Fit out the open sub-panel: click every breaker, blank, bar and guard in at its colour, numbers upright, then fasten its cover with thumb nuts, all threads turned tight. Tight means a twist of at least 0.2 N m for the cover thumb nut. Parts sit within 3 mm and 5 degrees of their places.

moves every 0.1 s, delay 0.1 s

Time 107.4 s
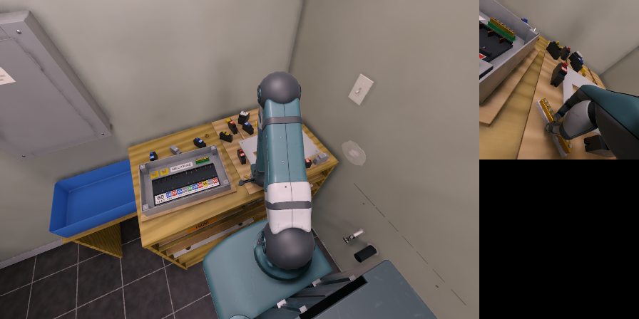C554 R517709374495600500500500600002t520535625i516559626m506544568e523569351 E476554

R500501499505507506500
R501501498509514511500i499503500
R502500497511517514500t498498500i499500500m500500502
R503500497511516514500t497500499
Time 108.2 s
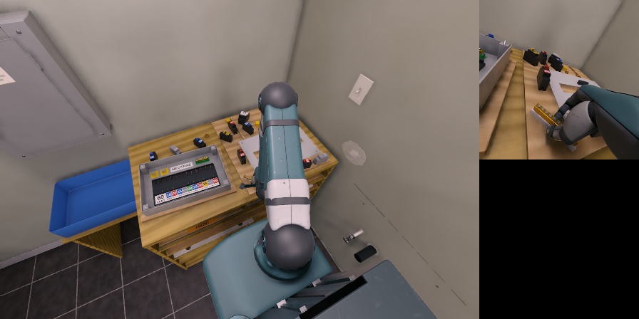C554 R517709374477595521527486595008t516531624i515563626m507544571e525579356 E476554

R500501500499501501500m500500502
R501501501497505504500m500500502
R502500501495509508500
R502500501494511509500m500500501
R502500501494510509500
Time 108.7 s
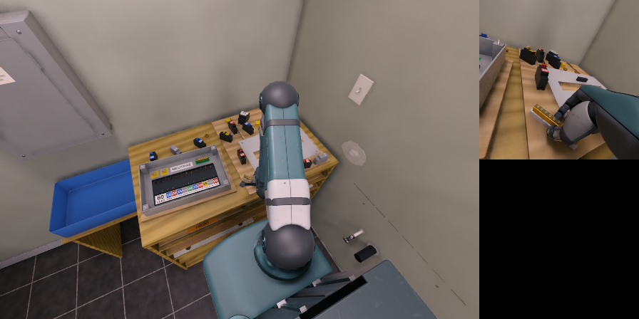C554 R518710374472594519534492594008t516530624i515563626m507544573e525577355 E476554

R501500500496507505500
R501500500
hold
R500500500500500500500t500505500i501493500
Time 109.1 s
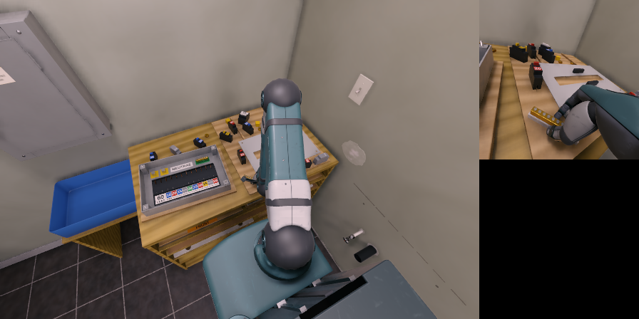C554 R518710374466593516543500590008t516530624i515563626m507544574e526575354 E476554

hold
Ri501493499
Rt500501500
R500500500t500505498i501493497m500500499
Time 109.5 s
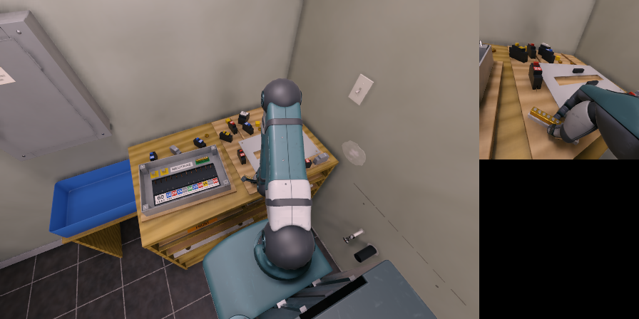C554 R518710374466593516543500590003t516533625i516559626m507544574e526575354 E476554

Rt500507498i501492498m500500497
Rt500508498
Rm500500497
Rm500500497
Rm500500497
